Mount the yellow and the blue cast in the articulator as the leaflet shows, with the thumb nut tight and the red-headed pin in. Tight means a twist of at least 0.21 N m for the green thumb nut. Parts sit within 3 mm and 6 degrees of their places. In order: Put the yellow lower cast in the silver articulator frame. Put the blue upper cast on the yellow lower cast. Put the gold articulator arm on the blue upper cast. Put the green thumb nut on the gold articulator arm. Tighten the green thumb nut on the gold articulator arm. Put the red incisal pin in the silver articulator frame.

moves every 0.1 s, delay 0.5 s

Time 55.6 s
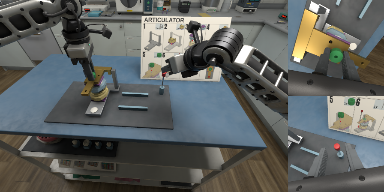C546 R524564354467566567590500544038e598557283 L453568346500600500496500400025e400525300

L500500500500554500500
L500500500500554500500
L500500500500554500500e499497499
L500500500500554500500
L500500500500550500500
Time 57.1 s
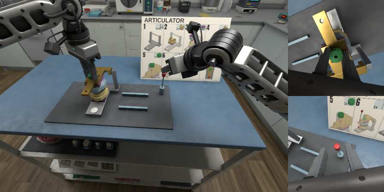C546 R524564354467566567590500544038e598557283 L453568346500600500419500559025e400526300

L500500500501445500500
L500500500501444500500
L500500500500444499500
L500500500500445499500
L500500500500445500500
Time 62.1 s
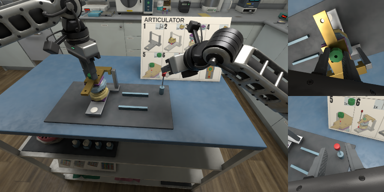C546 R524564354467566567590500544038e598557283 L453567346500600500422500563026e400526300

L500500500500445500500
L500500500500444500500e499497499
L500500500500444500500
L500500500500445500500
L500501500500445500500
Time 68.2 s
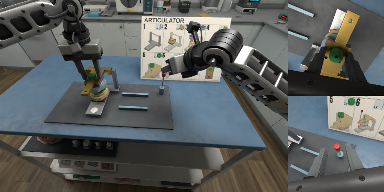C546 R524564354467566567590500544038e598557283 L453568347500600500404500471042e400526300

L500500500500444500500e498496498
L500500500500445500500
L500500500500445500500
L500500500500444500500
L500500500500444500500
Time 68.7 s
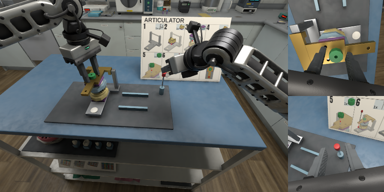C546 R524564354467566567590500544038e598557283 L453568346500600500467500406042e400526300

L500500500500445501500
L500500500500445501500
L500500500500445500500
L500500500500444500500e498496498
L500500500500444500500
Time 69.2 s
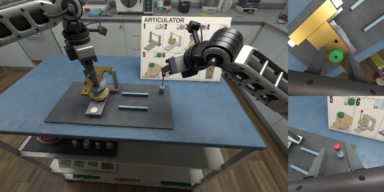C546 R524564354467566567590500544038e598557283 L453568346500600499566499424042e400525300

L500499500500445500500
L500500500500449500500
L500500500500468500500
L500500500500488500500
hold
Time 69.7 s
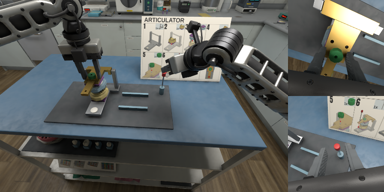C546 R524564354467566567590500544038e598557283 L453568346500600500598500519042e400525300

L500500500500500500479
hold
hold
hold
L500500500500504500492
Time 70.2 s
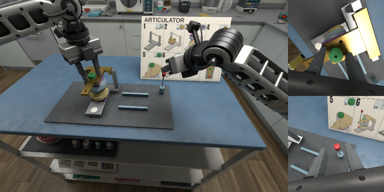C546 R524564354467566567590500544038e598557283 L453568346500600500570500571042e399524299

L500501500500524500500
L500501500500545500500
L500501500500554500500
L500501500500555500500
L500501500500555500500
L500501500500555500500
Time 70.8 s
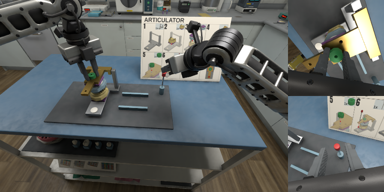C546 R524564354467566567590500544038e598557283 L453568346500600500575500566027e399525299

L500501500500556500500e499498499
L500501500500556500500
L500501500500555500500
L500501500500555500500
L500501500500556500500
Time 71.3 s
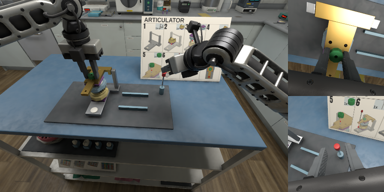C546 R524564354467566567590500544038e598557283 L453568346500600500596500472027e400526300

L500501500500556500500
L500501500500556500500
L500501500500555500500
L500501500500555500500
L500501500500556500500
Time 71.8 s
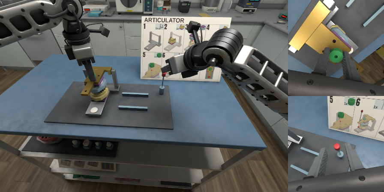C546 R524564354467566567590500544038e598557283 L453568346500600500524500403027e400526300

L500501500500556500500e499498499
L500501500499555500500
L500501500499555500500
L500501500500556500500
L500501500500556500500
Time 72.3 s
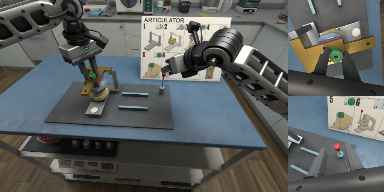C546 R524564354467566567590500544038e598557283 L453568347500600500428500431027e400527300

L500501500500552500500
L500501500500532500500
L500501500500511500500
L500501500500502500500
hold
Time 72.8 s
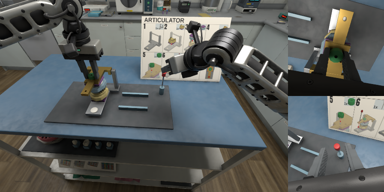C546 R524564354467566567590500544038e598557283 L453568347500600500404500528027e400527300

hold
L500501500500476500515
L500501500500453500500
L500500500500445500500e499497499
L500499500500444499500
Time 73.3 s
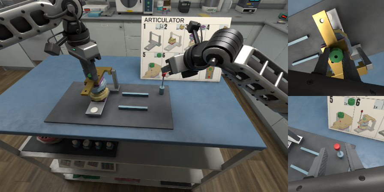C546 R524564354467566567590500544038e598557283 L453568347500600500422500563027e400527300

L500499500500444499500
L500500500500445500500
L500500501500445500500
L500500500500444500500
L500500500500444500500e498496498
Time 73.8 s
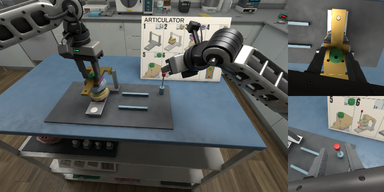C546 R524564354467566567590500544038e598557283 L453569346500600500400500502042e399527300

L500500500500445500500
L500499500500445499500
L500500500500444499500
L500500500500444500500
L500500500500445500500
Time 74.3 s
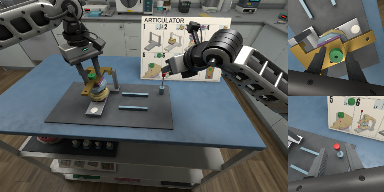C546 R524564354467566567590500544038e598557283 L453569346500600500448500414042e399526300

L500500500500445500500
L500500500500444500500
L500500500500444500500e499496499
L500500500500445500500
L500500500500445500500
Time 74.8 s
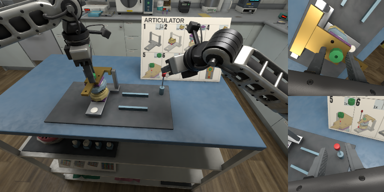C546 R524564354467566567590500544038e598557283 L453569347500600500548500412042e399526299

L500500500500445500500
L500500500500445500500
L500500500500448500500
L500500500500467500500
hold
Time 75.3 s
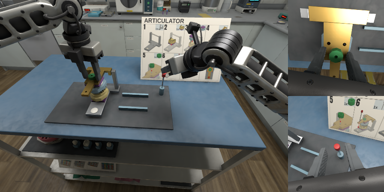C546 R524564354467566567590500544038e598558283 L453569347500600501599500487042e399526299

hold
L500500500500500500480
hold
hold
hold
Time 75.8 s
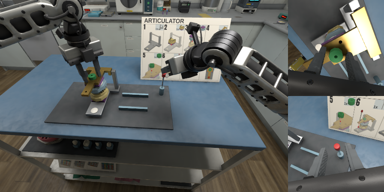C546 R524565354467566567590500544038e598558283 L453569347500600501570500571042e399526299

L500500500500504500493
L500500500500523500504
L500500500500544500500
L500500500500554500500e499499499
L500500500500556500500
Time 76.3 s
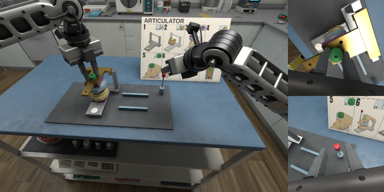C546 R524565354467566567590500544038e598558283 L453569347500600500570500571026e399526300

L500500500500555500500
L500500500500555500500
L500500500500556500500
L500500500500556500500
L500500500500555500500
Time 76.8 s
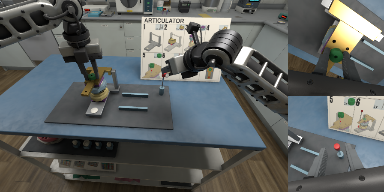C546 R524564354467566567590500544038e598557283 L453569347500600501599500513026e399526299

L500500500500555500500e499498499
L500500500500556500500
L500500500500556500500
L500500500501556500500
L500500500501555500500
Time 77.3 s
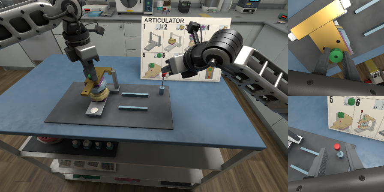C546 R524564354467566567590500544038e598558283 L453569347501600500553500415026e399527299

L500500500500555500500
L500500500500556501500
L500500500501556500500
L500500500500555500500
L500500500500555500500
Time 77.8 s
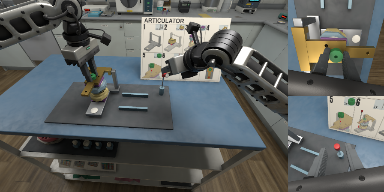C546 R524564354467566567590500544038e598558283 L453569346501600500462500407026e399527299

Re500500501 L500500500500556500500e500497500
L500500500500556500500
L500500500500552500500
L500500500500532500500
L500500500500511500500
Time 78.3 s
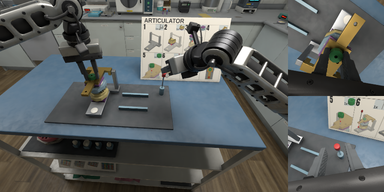C546 R524564354467566567590500544038e598558283 L453569346500600500400500496026e400528300

L500500500500502500500
hold
L500500500500496500516
L500500500500478500500
L500500500500460500500
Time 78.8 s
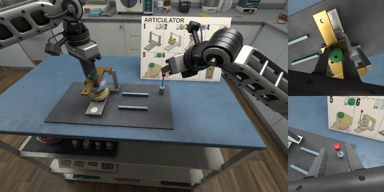C546 R524564354467566567590500544038e598557283 L453569346500600500422500562026e400527300

L500500500500451500500
L500500500500449500500
L500500500500449500500
L500500500500449500500e499496499
L500500500500449500500
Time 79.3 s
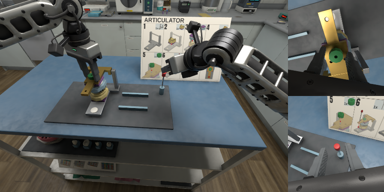C546 R524564354467566567590500544038e598557283 L453569346500600500410500544042e400527300

L500499500500449500500
L500500500500449500500
L500500500500449501500
L500500500500449501500
L500500500500449500500
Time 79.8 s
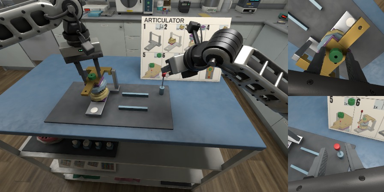C546 R524564354467566567590500544038e598557283 L453569346500600500413500452042e400527300

L500500500500449500500
L500500500500449500500
L500500500500449500500e499497499
L500500500500449500500
L500500500500449500500
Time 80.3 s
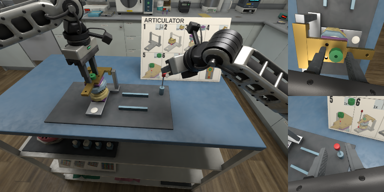C546 R524564354467566567590500544038e598557283 L453569346499600499500499400042e400526300

L500500500500449500500
L500500500500449501500
L500500500500452501500
L500500500500470500500
hold
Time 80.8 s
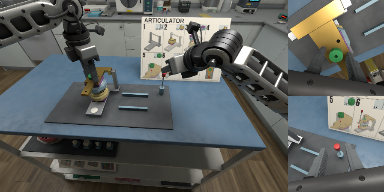C546 R524564354467566567590500544038e598557283 L453569346500600499576499435042e400526300

L500500500500498500500
L501500500500500500479
hold
L500500500
hold
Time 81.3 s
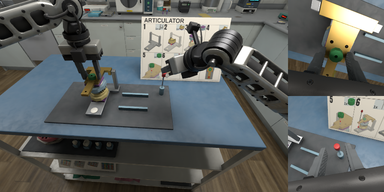C546 R524564354467566567590500544038e598557283 L453569346500600499600500504042e400526300

L500500500500503500500
L500500500500521500494e499498499
L500500500500539500500
L500500500500547500500
L500500500500549500500
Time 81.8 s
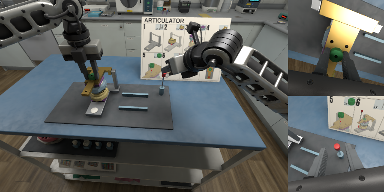C546 R524564354467566567590500544038e598557283 L453569346500600499600500504026e400526300

L500500500500550500500
L500500500500550500500
L500500500500549499500
L500500500500549499500
L500500500500549500500e498498498
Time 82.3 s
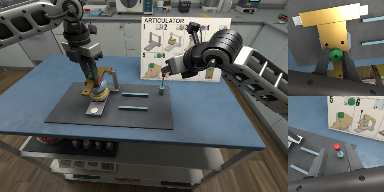C546 R524564354467566567590500544038e598557283 L453569346500600499581500441025e400526300

L500500500500549500500
L500500500500549499500
L500500500500549499500
L500500500499550500500
L500500500499546500500
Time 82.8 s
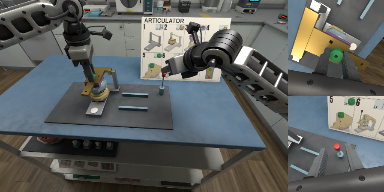C546 R524564354467566567590500544038e598557283 L453569346499600500501500400025e400526300

L500500500500529500500
hold
hold
hold
L500500500500502500490
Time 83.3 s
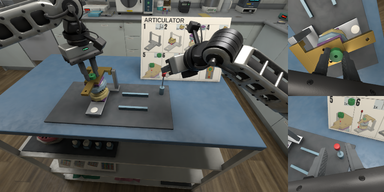C546 R524564354467566567590500544038e598557283 L453568347500600500422500438025e400527300

L500500500500506500500
L500500500500520500500
L500500500499534500500
L500500500499540500500
L501501500500540500500
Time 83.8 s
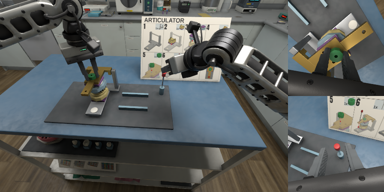C546 R524564354467566567590500544038e598557283 L453568346500600500416500446025e400527300

L501501500500533500500
L500500500499526500500
Re501500500 L500500500499523501500e501496500
L501500500500522500500
L501500500500521500500
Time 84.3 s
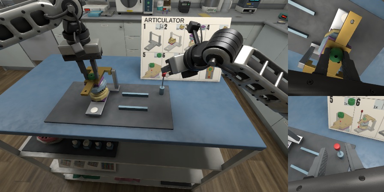C546 R524564354467566567590500544038e598557283 L453568347500600500400500494025e400527300

L501500500500520500500
L501500500500514500500
hold
hold
L501500500500502500515
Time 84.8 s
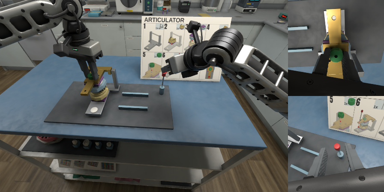C546 R524564354467566567590500544038e599557283 L453568347500600500409500542025e400526300

hold
hold
hold
hold
hold
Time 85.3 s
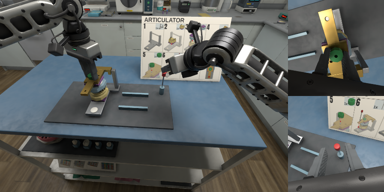C546 R524564354467566567590500544038e599557283 L453568347499600500414500551025e400526300

L498497499498496502500
R499502501 L497493499495491503500
R497510506499500499500 L497492499495487502500
R494518511 L496494499495483502500
R492519512 L496494499495481502500e504489502
R494516510 L497494500495481501500e503487501
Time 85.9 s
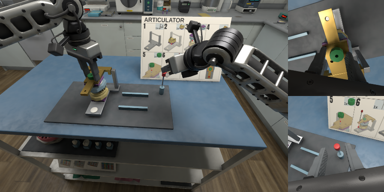C546 R524564354467566567590500544038e598557283 L453568346498600499414499551040e400526300

R497509507 L497494500496482501500e502489500
R499505503500501500462 L496495499496482501500e501489499
L496495499495482500500e500493499
L495495500495481500500e500498500
R500500500 L496496500495481500500e499498498
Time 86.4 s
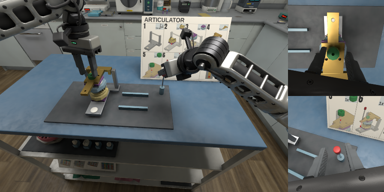C546 R521571358468567566590500544038e596559284 L451564346497599489403500525040e403523301

L496496499495482499500e499499499
L496495500495482499500
L496495500495482499500
L496496500496482498500
L496496500496481498500
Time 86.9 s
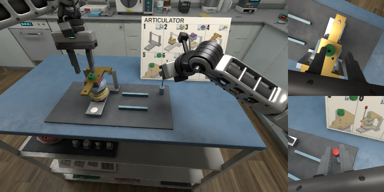C546 R521573360468567567590500543014e594560285 L449562346501598480400499490040e403519301

L496496500496481498500
L496496501496482497530
L497496501496482497500
L497496501496482497500
L496496501497481496500
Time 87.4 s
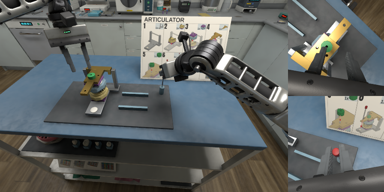C546 R521572360468567567590500543014e594560285 L447559346514595473412500453040e401519300

L496496501497481496500
L496496501497482496500
L497496502497482496500
L496497502498482496500
L496497502498482496500
